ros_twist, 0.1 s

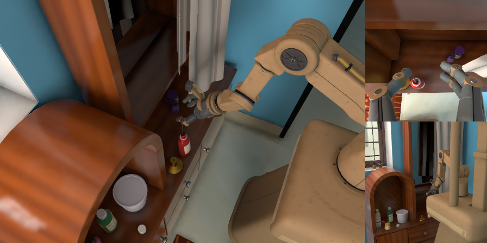R 501 -55 634, 69 -3 -72, 2 -100 6, 45, tips 0 -31 122, 10 29 123, -10 28 123. Camera 293 399 1375, 22 -48 -85, -90 -43 0

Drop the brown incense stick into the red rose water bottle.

twist: {linear: {x: -0.067, y: 0.005, z: 0.071}, angular: {x: 0.00, y: 0.00, z: 0.00}}
gripper: {position: 0.045}
thumb: {thumb_x: 0.000, thumb_y: 0.000, thumb_z: 0.000}
index: {index_x: 0.000, index_y: 0.000, index_z: 0.000}
middle: {middle_x: 0.000, middle_y: 0.000, middle_z: 0.000}
